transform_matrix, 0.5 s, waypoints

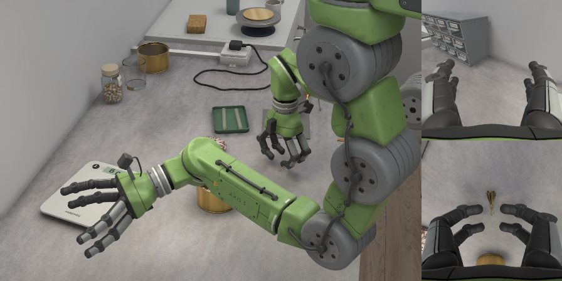R 409 -176 784, 0 0 -100, -98 21 0, 26, tips 18 -21 131, 18 21 130, -18 21 130, -18 -21 130. L 496 391 929, 49 83 -26, 86 -51 0, 126, tips 18 74 147, 18 -74 147, -18 -74 147, -18 74 147. Camera -293 977 1711, 53 -65 -54, -79 -62 -2
right matrix: -0.206 -0.978 0.000 0.409 -0.978 0.206 -0.002 -0.176 0.002 -0.001 -1.000 0.784; gripper: 0.026; thumb: 0.018 -0.021 0.131; index: 0.018 0.021 0.130; middle: -0.018 0.021 0.130; ring: -0.018 -0.021 0.130
left matrix: 0.130 0.863 0.488 0.496 0.226 -0.505 0.833 0.391 0.965 0.002 -0.261 0.929; gripper: 0.126; thumb: 0.018 0.074 0.147; index: 0.018 -0.074 0.147; middle: -0.018 -0.074 0.147; ring: -0.018 0.074 0.147

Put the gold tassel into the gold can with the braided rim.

right matrix: -0.160 -0.987 0.000 0.409 -0.987 0.160 0.002 -0.174 -0.002 0.000 -1.000 0.752; thumb: 0.018 -0.021 0.130
left matrix: 0.130 0.863 0.488 0.496 0.226 -0.505 0.833 0.391 0.965 0.002 -0.261 0.928
